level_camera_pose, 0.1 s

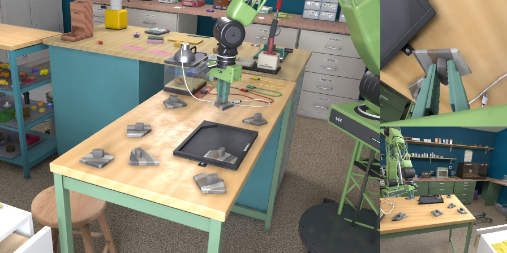R 140 486 1307, 0 100 0, -67 0 74, 14. Base. Camera 554, 2 41 91, 100 -6 0
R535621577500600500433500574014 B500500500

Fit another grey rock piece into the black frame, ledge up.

R540621564500600500423500563008
